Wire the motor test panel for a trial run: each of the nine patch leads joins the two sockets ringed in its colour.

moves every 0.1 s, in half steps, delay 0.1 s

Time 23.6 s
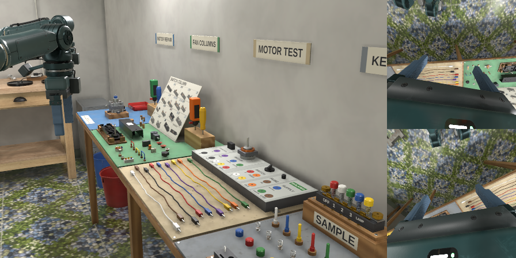C516 R419567487500600499489501599110e393524418 L390559593500600500489500599110e318523604

hold
R500494500 L500494500
R500480500e500482500 L500480500e500482500
R500466500e500464500 L500466500e500464500
R500464500e501460498 L500464500e499460502
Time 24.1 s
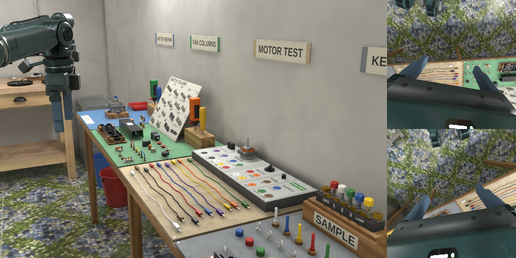C516 R419564487500600499489501599110e393522418 L390556593500600500489500599110e318521603

R500474500e501470498 L500474500e499470502
R500488500 L500488500
hold
L500500500
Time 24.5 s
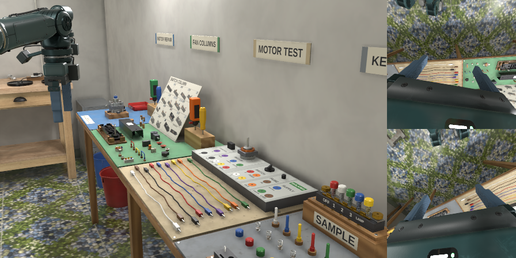C516 R419560487500600499489501599110e393516418 L390552593500600500489500599110e318514604

hold
hold
hold
B505502502
B514505506
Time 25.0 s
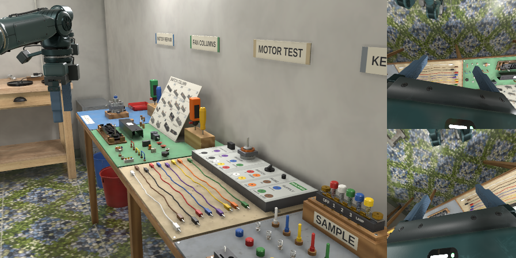C516 R419559487500600499489501599110e393516418 L390551593500600500489500599110e318515604

B523509511
B532512515
B541515519
B548518522
